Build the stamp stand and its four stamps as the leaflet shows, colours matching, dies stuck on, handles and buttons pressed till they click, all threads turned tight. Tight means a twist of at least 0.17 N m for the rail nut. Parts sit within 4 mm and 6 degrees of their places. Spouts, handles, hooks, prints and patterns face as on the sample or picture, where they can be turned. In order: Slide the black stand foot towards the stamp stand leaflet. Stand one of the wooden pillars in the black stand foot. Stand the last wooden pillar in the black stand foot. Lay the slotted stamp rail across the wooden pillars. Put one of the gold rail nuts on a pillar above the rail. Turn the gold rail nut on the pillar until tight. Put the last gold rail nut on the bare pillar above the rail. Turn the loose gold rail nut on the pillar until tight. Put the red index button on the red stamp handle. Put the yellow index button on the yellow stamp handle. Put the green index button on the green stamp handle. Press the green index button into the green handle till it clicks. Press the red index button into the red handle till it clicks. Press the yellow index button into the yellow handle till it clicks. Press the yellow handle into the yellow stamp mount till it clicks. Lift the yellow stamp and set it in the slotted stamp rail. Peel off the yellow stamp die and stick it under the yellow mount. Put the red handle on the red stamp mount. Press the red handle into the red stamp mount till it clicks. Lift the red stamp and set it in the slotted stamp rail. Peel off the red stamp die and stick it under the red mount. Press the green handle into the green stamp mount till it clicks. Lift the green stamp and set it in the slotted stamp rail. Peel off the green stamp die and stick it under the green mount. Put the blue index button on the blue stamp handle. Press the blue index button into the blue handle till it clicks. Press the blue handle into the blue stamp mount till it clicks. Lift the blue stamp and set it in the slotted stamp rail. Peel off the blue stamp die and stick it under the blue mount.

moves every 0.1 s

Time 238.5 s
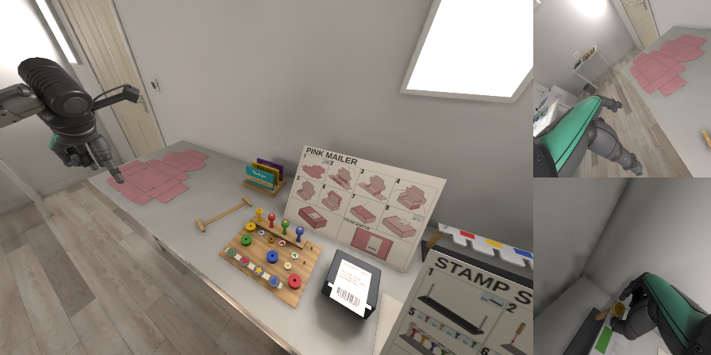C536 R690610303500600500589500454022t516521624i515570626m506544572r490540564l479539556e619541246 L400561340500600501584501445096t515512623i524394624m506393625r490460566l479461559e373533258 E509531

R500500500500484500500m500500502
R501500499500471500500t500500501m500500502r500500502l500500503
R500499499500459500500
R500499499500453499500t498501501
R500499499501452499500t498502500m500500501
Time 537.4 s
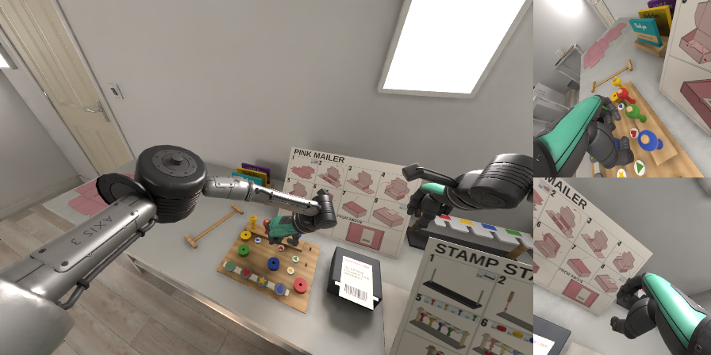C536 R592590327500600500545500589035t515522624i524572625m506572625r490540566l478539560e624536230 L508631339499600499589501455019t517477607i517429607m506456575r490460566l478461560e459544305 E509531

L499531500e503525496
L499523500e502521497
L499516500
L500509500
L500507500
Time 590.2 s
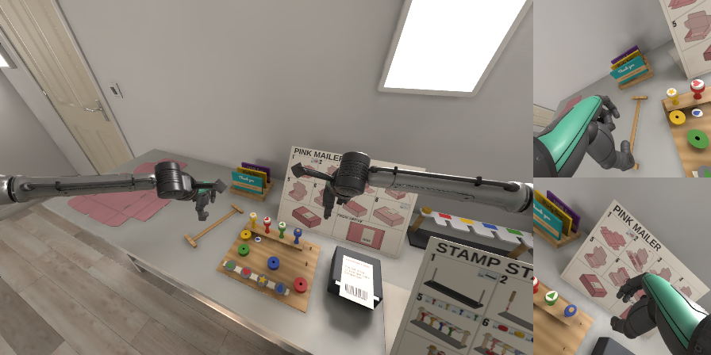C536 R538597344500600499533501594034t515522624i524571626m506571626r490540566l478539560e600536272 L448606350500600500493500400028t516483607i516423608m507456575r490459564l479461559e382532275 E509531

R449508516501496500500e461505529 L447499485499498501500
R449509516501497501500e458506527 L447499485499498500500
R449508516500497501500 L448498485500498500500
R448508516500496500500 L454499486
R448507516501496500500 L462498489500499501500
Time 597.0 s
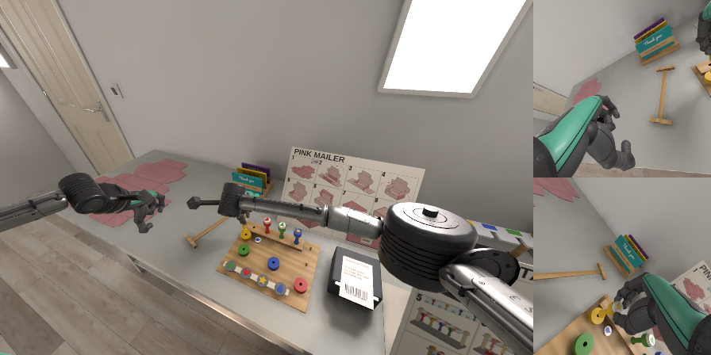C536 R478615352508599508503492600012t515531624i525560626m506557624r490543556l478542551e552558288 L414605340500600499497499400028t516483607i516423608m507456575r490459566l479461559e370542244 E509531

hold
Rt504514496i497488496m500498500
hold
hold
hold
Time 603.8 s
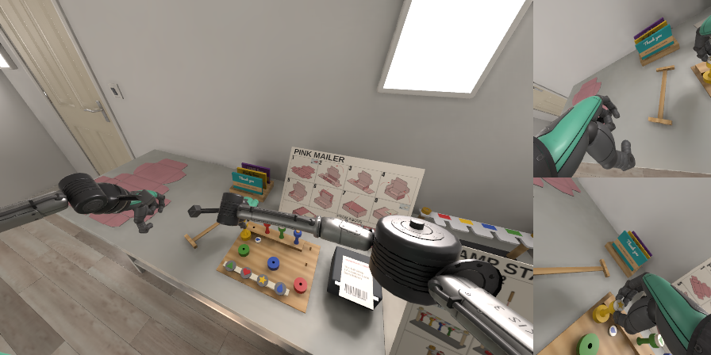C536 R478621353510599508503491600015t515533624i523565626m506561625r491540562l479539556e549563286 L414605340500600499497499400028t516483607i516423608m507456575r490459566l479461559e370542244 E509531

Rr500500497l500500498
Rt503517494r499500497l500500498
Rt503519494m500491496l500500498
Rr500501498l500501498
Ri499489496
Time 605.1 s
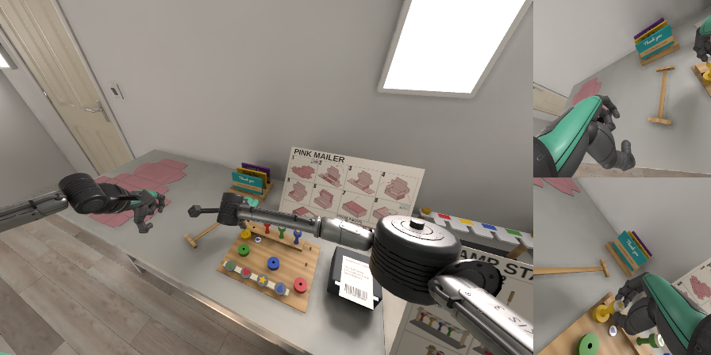C536 R478621353510599508503491600017t514531624i524565626m505561625r491541556l478541551e549563286 L414605340500600499497499400028t516483607i516423608m507456575r490459566l479461559e370542244 E509531

Rt500499500i500502499m500503500
Rt500498500i500503500m500504500
Rt501491500i500509500m500510500r499500503l501499502
Rt501491500i500507500r499499504l501499505
Ri500503500m501506500
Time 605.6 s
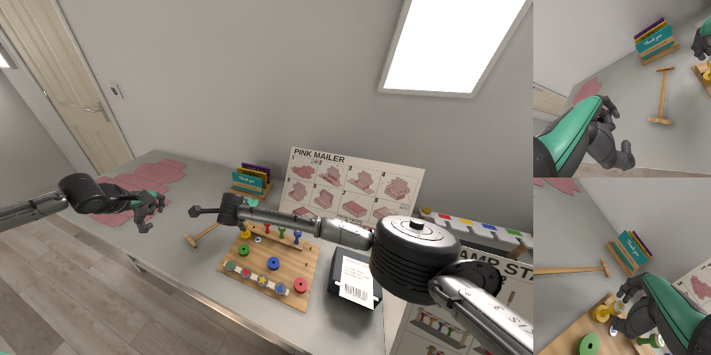C536 R478621353510599508503491600035t515522624i524574625m506571625r490541560l479539555e549563286 L414605340500600499497499400028t516483607i516423608m507456575r490459566l479461559e370542244 E509531

Rt500498500r500499505
Rr500500504l500500502
Rr500500504
Rl500500502
Rr500500502
Rl500500502
Rl501500501
R499499501
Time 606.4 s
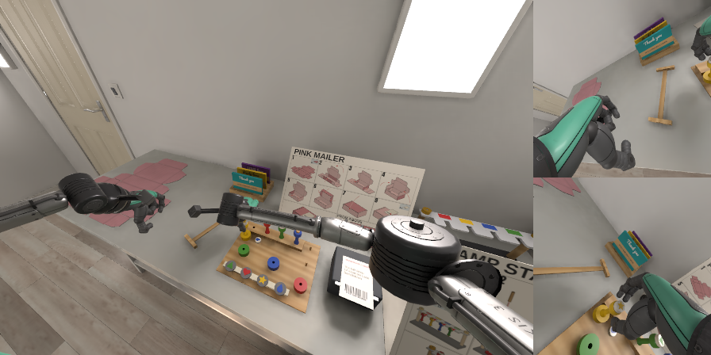C536 R478621353510599508503491600036t515521624i524573625m506572625r490540566l478539559e549563286 L414605340500600499497499400028t516483607i516423608m507456575r490459566l479461559e370542244 E509531

hold
hold
hold
Rt500504500i499495500m500495500
hold
Ri500495500m500495500
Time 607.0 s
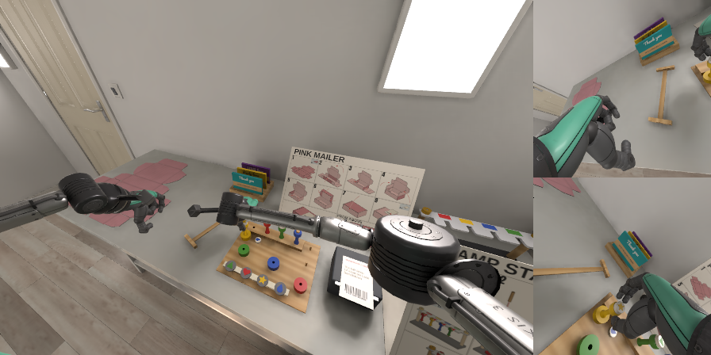C536 R477621353510599508503491600029t515524624i524569625m506568625r490540566l479539559e548563286 L414605340500600499497499400028t516483607i516423608m507456575r490459566l479461559e370542244 E509531

Rt500503500i500495500m500495500
Ri500495500m500495500
R500500500t500503500i500495500m500495500
Rt500503500i500495500m500495500
Rt500503500i500497500m500495500
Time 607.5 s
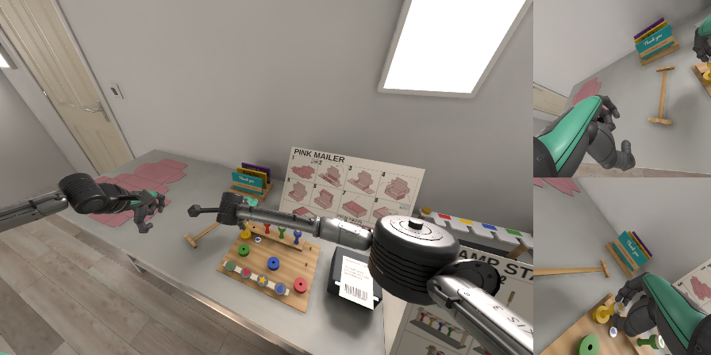C536 R477621353510599508503491600020t515527624i524562626m506561625r490540566l479539559e548563286 L414605340500600499497499400028t516483607i516423608m507456575r490459566l479461559e370542244 E509531

Rt500499500i500499500m500499500
Rt501508498i499496498m500497498r500500499l500500499
Rt502516496i499492498m499494497r500500497l500500497
Rt502522494i498490497m499491496
Rt502520494r500500497l501500497
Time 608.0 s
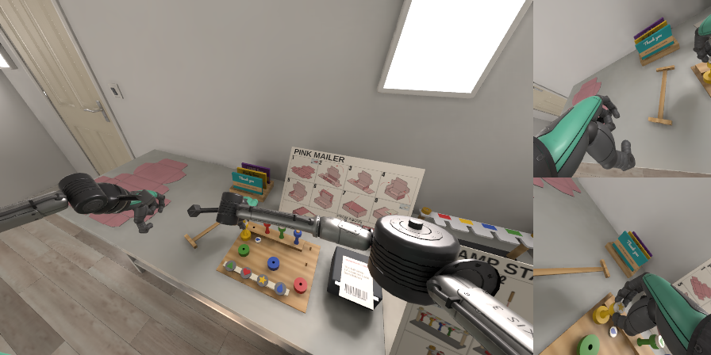C536 R477621353510599508503491600016t515530624i524561626m506560625r490540563l479539557e548563286 L414605340500600499497499400028t516483607i516423608m507456575r490459566l479461559e370542244 E509531

Rt502521493i498488496m500489495r500500497
Rr500500497l501501498
Rt502520494r500500497l500500498
hold
R500497500r500501497l500500498 L500496500
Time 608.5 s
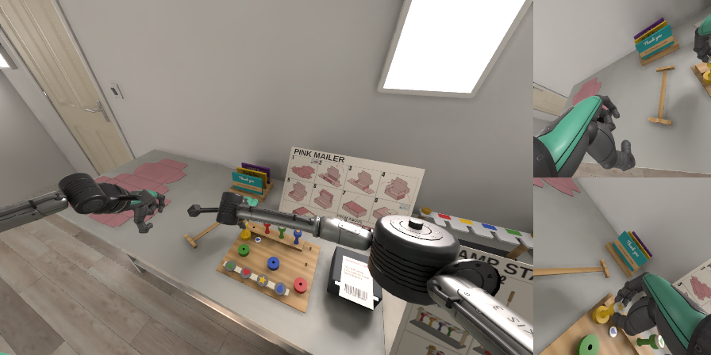C536 R477621353510599508503491600015t515530624i524560625m507560625r490540559l479540554e548563286 L414605340500600499497499400028t516483607i516423608m507456575r490459566l479461559e370542244 E509531

R500491500 L500490500
R502480500500499501500 L500479500
R505468501500499502500r500501498l500501499 L500465499
R514462502499498505500e526485504 L501454499
R525463503497496510500e542487501 L501448499
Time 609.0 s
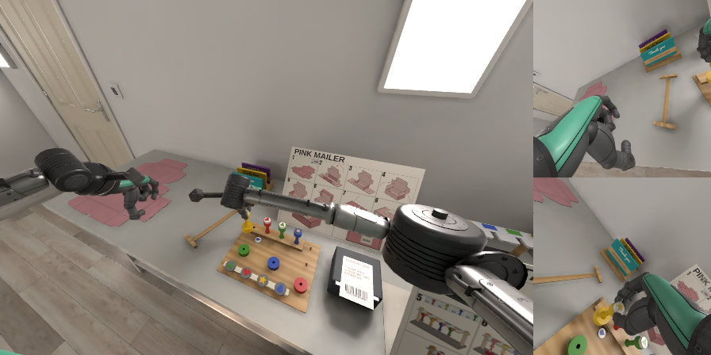C536 R481608353505600507501492600015t514530624i524559625m507560625r490542556l478541552e554558288 L414589340500600499497499400028t516483607i516423608m507456575r490459566l479461559e370542242 E509531

R535466504496495514500t503520493r499501499l500501499e553493495 L501445499
R539469505496494517500e555498489 L501444500
R540470506496494517500e552499485 L502446499
R540472506496493517500e548499482 L504449498
R539472505496493517500 L509454496
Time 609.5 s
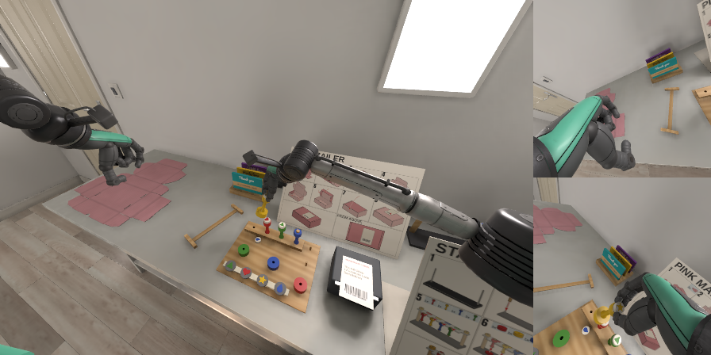C536 R499592356475597499491499600014t515531624i524559625m507560626r490542556l478542551e581556282 L415561340500600499497499400028t516483607i516423608m507456575r490459566l479461559e370539246 E509531

R540472505496494517500t503519494m499487494r500501500 L517462494
R540472506496494517500t503516495i498491497m499488494 L526472491
R540473506495494517500t503513496i498492497m499489495 L534480488
R540473506495494517500i499493498m499490496 L541488485
R540473506496494517500 L547495484
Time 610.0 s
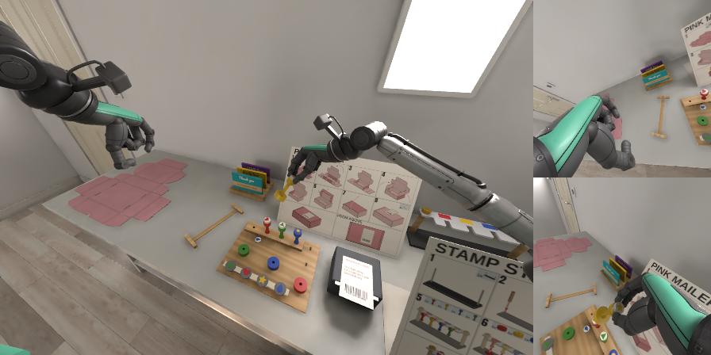C536 R519577358447584488480502598014t516530624i524560625m506560626r490543556l478542551e596557273 L431550334499600500497499400028t516483607i516423608m507456575r490459566l479461559e372532254 E509531

R539473506496493517500 L551499483
R539473505496493517500t501513496 L553500482
R538474505495494517500t501514496i498492497m500490495 L553500481e515475525
R538475506495494517500t500513496i498493497m500491495 L552500481
R535476505496494516500 L552499482
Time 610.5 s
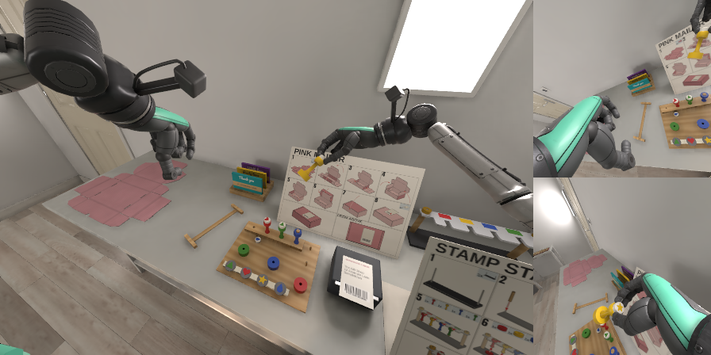C536 R538562361426563475469501595015t515530624i524559625m507560626r490543556l478542551e598557270 L458550324499600499497499400028t516483607i516423608m507456575r490459566l479461559e379521267 E509531

R530478504497494514500 L552500482
R522484503498496510500 L551501482
R514490502498498506500 L549503482
R508494501499499503500 L545507483e535477524
R503497500499499502500 L538514486
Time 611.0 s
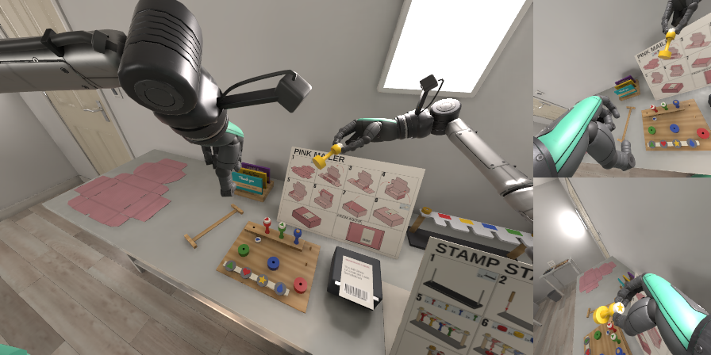C536 R547556362420551469463499593015t515530624i524559625m507560626r490543556l478542551e596555273 L484552315499600499497499400028t516483607i516423608m507456575r490459566l479461559e396508282 E509531

L529523490
R499500500500500500500 L521533493
L512541496
Rt503514496i499494498 L506548499e510513513
L502553500e508515512
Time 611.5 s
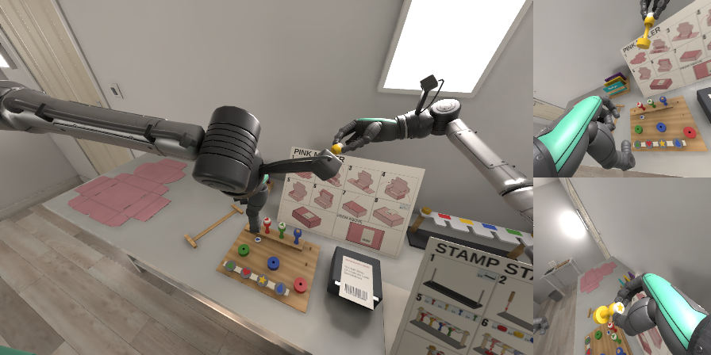C536 R547556362420551468463500593015t515530624i524559625m507560626r490543556l478542551e595555273 L492573312499600499497499400028t516483607i516423608m507456575r490459566l479461559e406509291 E509531

L500555500
L499555500
L500555500
L500554500e512524513
Re500500500 L500554500e514523512
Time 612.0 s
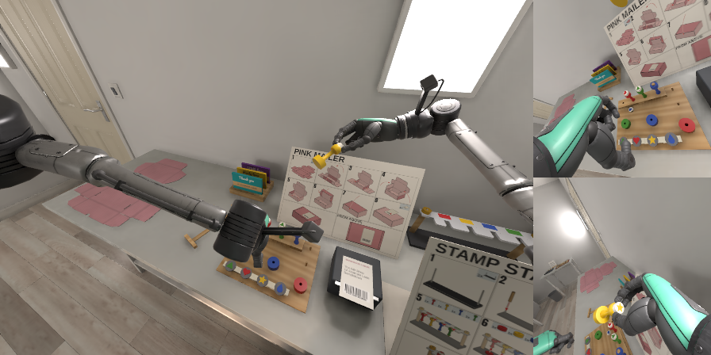C536 R547556362420551469463500593015t516530624i524559625m507560626r490543556l478542551e596555273 L492602312499600499497499400028t516483607i516423608m507456575r490459566l479461559e411521298 E509531

L499554501501500500500e515526511
L499554501e515529510
L500550500e514529508
L500544500e512526506
L500533500e510519504
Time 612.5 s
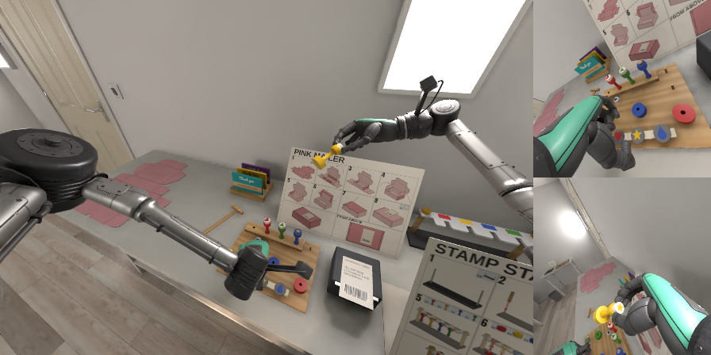C536 R547556362420551469463500593015t516530624i524559625m507560626r490543556l478542551e595555274 L492628312499600499497499400028t516483607i516423608m507456575r490459566l479461559e418535303 E509531

L500521500
L500510500
L499504499
L499501499
Rt501514496i499495499m499490495
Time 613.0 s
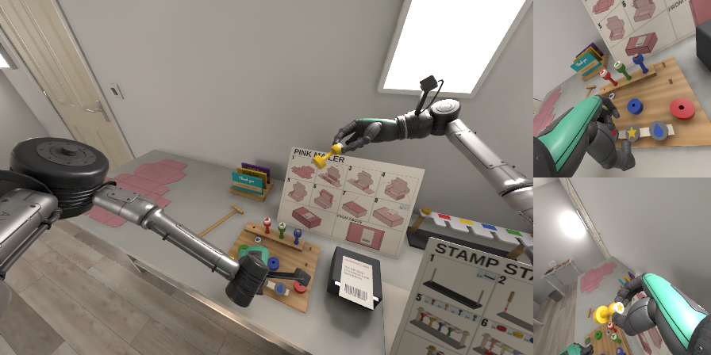C536 R547556362420551468463500593015t516530624i524559625m507560626r490543556l478542551e595555274 L492632312499600499497499400028t516483607i516423608m507456575r490459566l479461559e420539304 E509531

hold
hold
hold
hold
L500505500
L501510500
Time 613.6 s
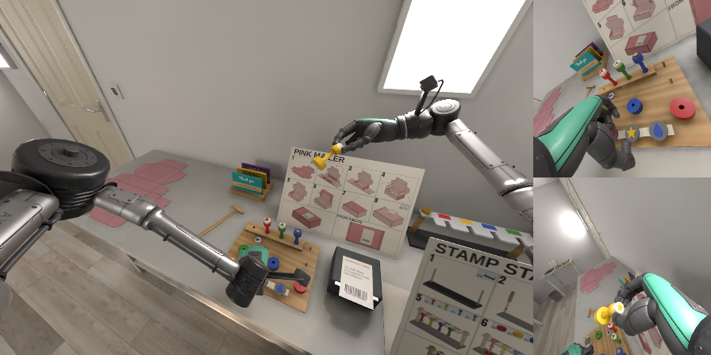C536 R547556362420551468463500593015t515530624i524559625m506560626r490543556l478542551e595555274 L492633312499600499497499400028t516483607i516423608m507456575r490459566l479461559e420539304 E509531

L501515500e501514500
L500516500e497520498
L500514500e497517498
L500510500
L500505500
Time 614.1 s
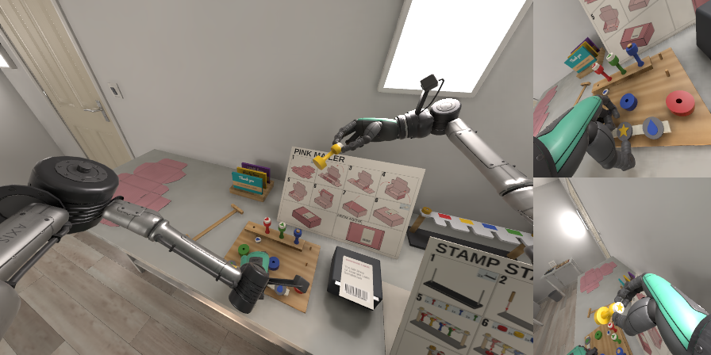C536 R547555362420551468463500593015t515530624i524559625m506560626r490543556l478542551e596555273 L492640312499600499497499400028t516483607i516423608m507456575r490459566l479461559e420546303 E509531

hold
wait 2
Lt501494500i501505500
hold
Li500505500
Lt499501500i500505500
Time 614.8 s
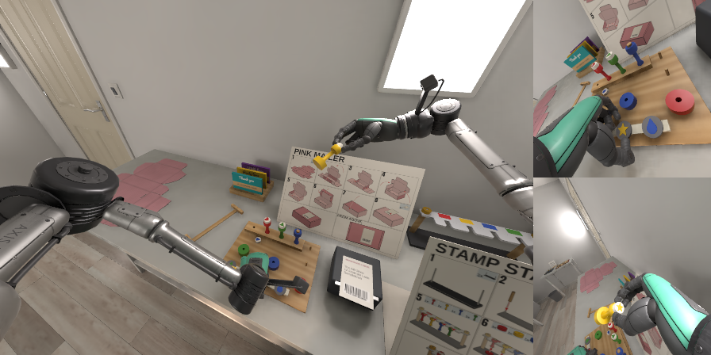C536 R547556362420551468463500593015t515530624i524559625m506560626r490543556l478542551e595555274 L492640312500600499497499400021t517478607i517428608m507456575r490459566l479461559e420547303 E509531

Lt499503499i500505500
Li500505500
Li501505500
Lt500501500i501505500
Li500501499
Lt500498500i500502499m500500499r500500499l500500499
Lt500496499i500503498m500500497r500500497l501500497
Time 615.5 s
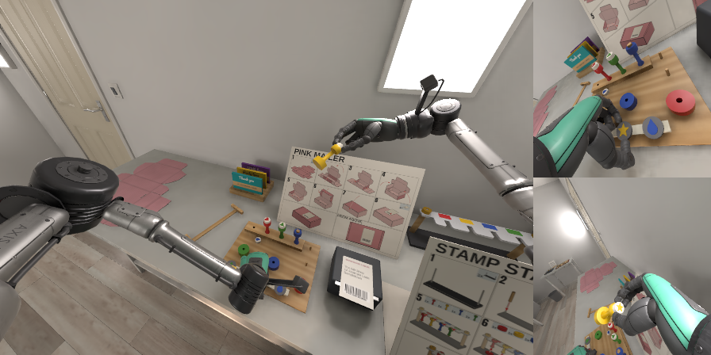C536 R547556362420551468463500593015t515530624i524559625m506560626r490543556l478542551e595555273 L492640312500600499497499400020t516481606i517435608m507456574r490459565l479461559e420547303 E509531

hold
Lt501497500i501505499m500500497r500500497l501500497
Lt501496499i501506498m500500497r500500497
Lm500500497l500500498
Lt500497499m500500497r500500497l500499498
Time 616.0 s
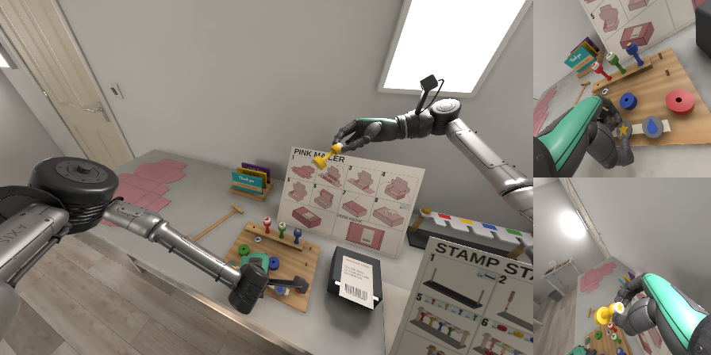C536 R547555362420551468463500593015t515530624i524559625m506560626r490543556l478542551e596555274 L492640312500600499497499400018t516478607i517434608m507456569r490460561l479461555e420547303 E509531

Rt500513496m499489494 Lm500500497l500499498
Lm500500497r500499497l500499498
hold
Lm500500497l500499498
L500497500r499499499
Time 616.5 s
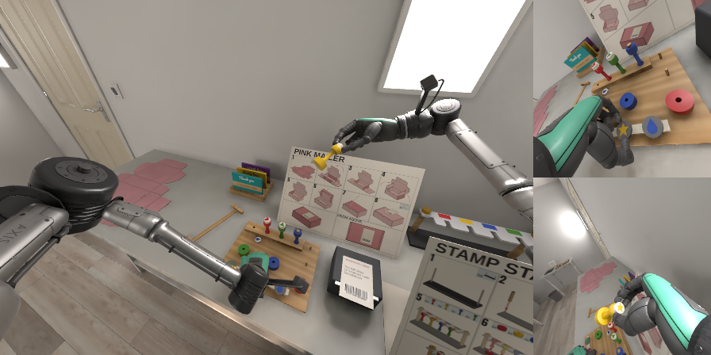C536 R547556362420551468463500593015t515530624i524559625m506559625r490543556l478542551e595555274 L492640312500600499497499400017t516477607i517434608m507456565r490459557l479459552e420547303 E509531

L500491500
L500479500t500498498m500499499r500499499l500499499
L500465500e492479499
L500456500e491473498
L501453500502502501500e491473497
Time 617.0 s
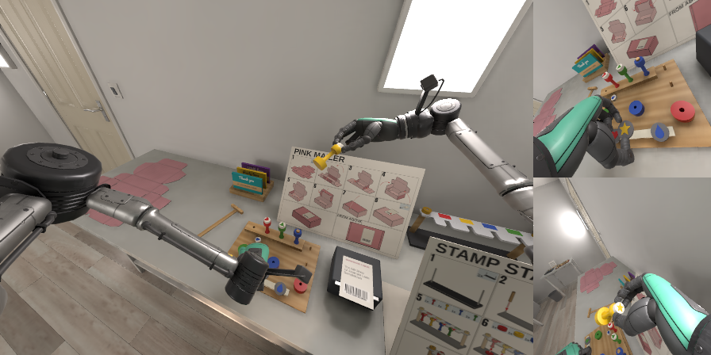C536 R547555362420551468463500593015t515530624i524559625m506559625r490543556l478542551e596555273 L492627312500600499497499400018t517477607i517434608m507455563r490458556l478458551e417539303 E509531

L501457501504503501500e493478496
L503464502506504501500e496482497
L504472504509505502500e500484500
L505479505512507502500t499499499i501505498l500500501
L505486505513508502500t499501499i501504499m500500502r500500502l501501502
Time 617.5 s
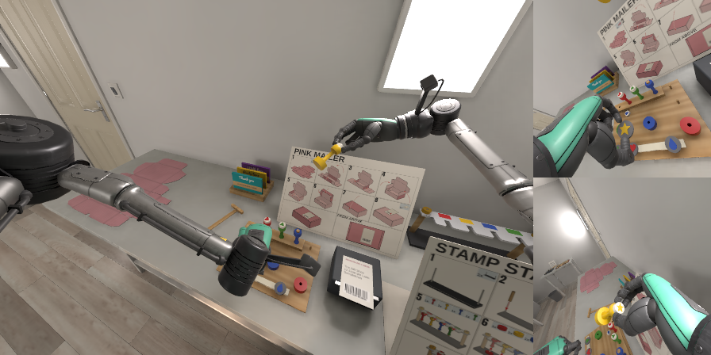C536 R547556362420551468463500593015t515530624i524559625m506559625r490543556l478542551e596555274 L493609314498599513488513402018t517478607i517434608m507455563r490458556l478458551e415529302 E509531

L506488506515509502500m500501503r500500503l501501503
L506492505516510503500t499500499m500501504r500501503
L505493505516510503500t500499499l500501502
L505492506516510502500e509494502
L505492506516509502500
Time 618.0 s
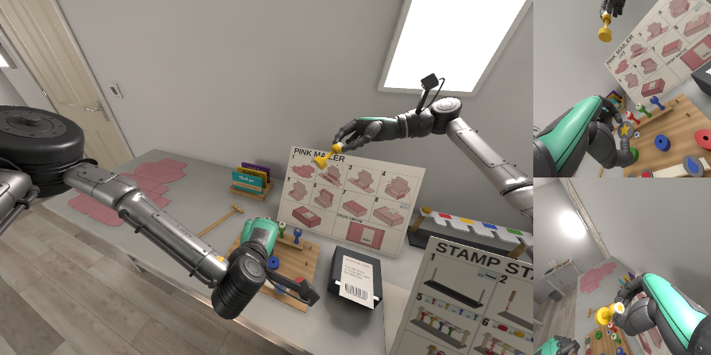C536 R547555362420551468463500593015t515530624i524559625m506559625r490543556l478542551e596555273 L496604319498592540471538412018t516479606i518436608m507456567r490459560l478460554e419527303 E509531

L505493506516509502500
L505493506516509503500e502507502
L505492507516510503500e495512500
L504493507516510503500e494514499
L504494507516510502500e493512499
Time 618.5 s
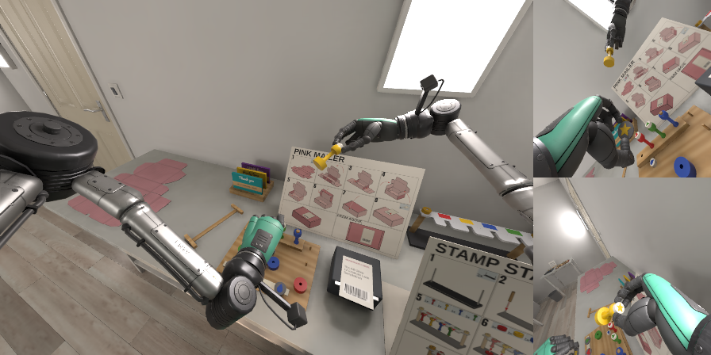C536 R547556362420551468463500593015t515530624i524559625m506559625r490543556l478542551e595555273 L499600323504576565455559433018t516479606i518436608m507456567r490459560l478460554e420531303 E509531

L505494507515509502500t500497499i500503498e492511499
L505493507515509502500i500504498m500500499r500499499l500499499e491511498
L504493507516510502500m500499498e490512496
L504493507516510502500t500497499i501506498r499499498l500499498e489510496
L504493508516510502500m500499498r499499498e490509496
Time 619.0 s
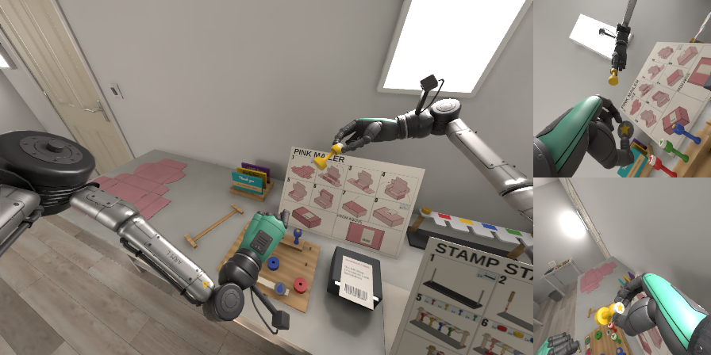C536 R547556362420551469463500593014t515530624i524559625m506559625r490543556l478542551e595555273 L502596327514556582443572461018t516478607i517435608m507455566r490458559l478459553e415536302 E509531

Rt502513497i498494498 L504493508516510502500i501506497m500500498r500499498l500500498e491508496
L505494508516510502500m500500498e488510495
L504495506512507502500e491507496
L501497503506504501500e496502498
Lt499499498i501505498
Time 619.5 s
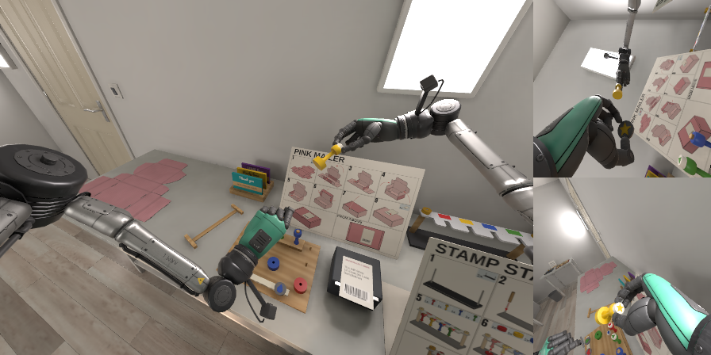C536 R547556362420551469463500593015t515529624i523559625m506559625r490543556l478542551e596555273 L504592331524537590437576486018t517478607i517435608m507455563r490457557l478459551e411540300 E509532

Lt499500498i501504498m500500502r500501501l501500501
L501500499500500500500t499500499m500501503r500501502l501500502
L501499501504502500500m500501503r500501502l501501503e498503499
L503496505510506501500m500501502r500501502e494506497
L503494508514508502500e491508495
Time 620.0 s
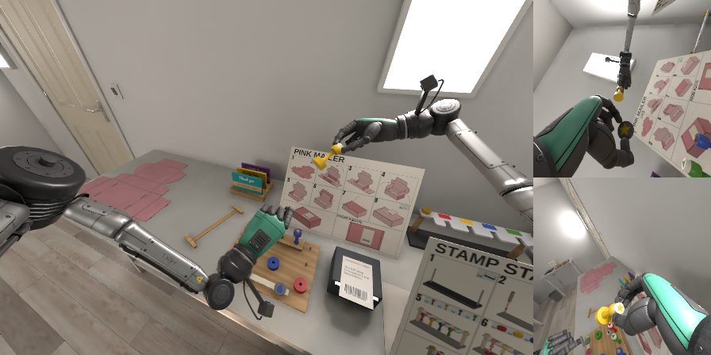C536 R547556362420551469463500593015t515529624i523559625m506559625r490543556l478542551e595555274 L505591332528531591436577494018t516479607i518436608m507456566r490458559l479460554e410541300 E509531

L504493508515509503500e491507495
Rt500514496m500490495 L504493509516510503500m500500501e492506495
L504493509516510503500e493506496
L504493509516510502500t500498499e493506496
L504493509515510502500m500499499e496506497
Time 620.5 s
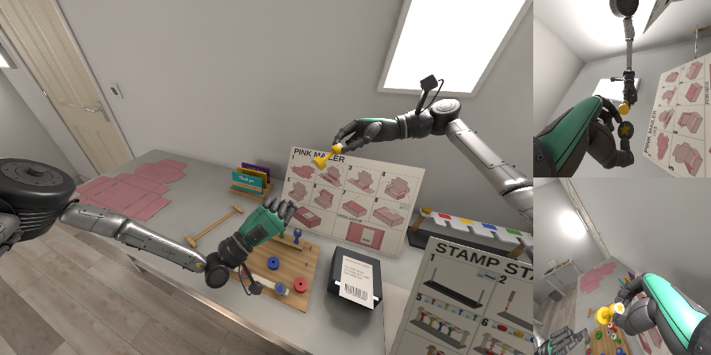C536 R547556362420551468463500593015t514529624i523559625m506559625r490543556l478542551e595555274 L508587337543506590434570526018t516479607i518435608m507456568r490459560l479460554e406544298 E509531

L504493509516510503500l500500499e498505498
L504494509516510503500r499499499e499505499
L504493509516510502500e501505500
L504492510515510502500e503505501
L505492510515510502500e505504502
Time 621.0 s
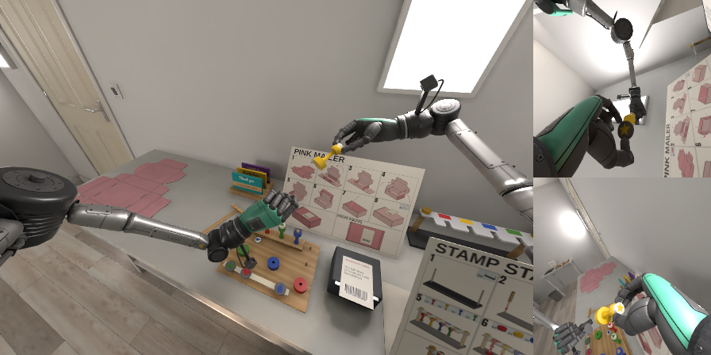C536 R547556362420551468463500593015t514529624i523559625m506559625r490543556l478542551e595555273 L511583341558484580439556556018t516479607i518435608m507456567r490458559l478460553e406547297 E509531

L505493510516509503500e507504503
L505493510516509503500e510501505
L505492510516510502500
L504491510515510502500
L505492510515509503500
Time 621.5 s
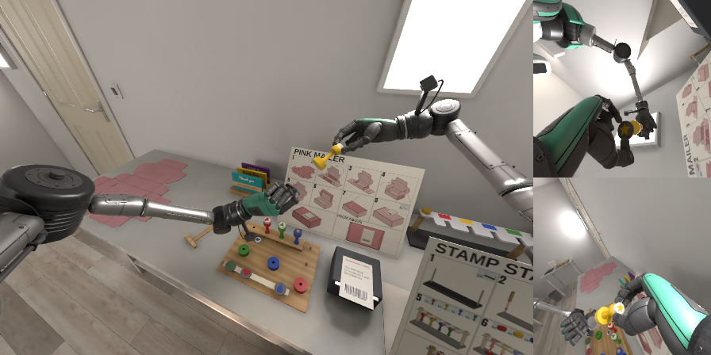C536 R547556362420551468463500593015t514529624i523559625m506559625r490543556l478542551e595555273 L514578346572466561449534579018t516479607i518435608m507456567r490458559l478460553e412547300 E509531

L505493509514508502500
L504493508513508502500
L503494506510506502500
L502496504506503501500
L501498502503501500500
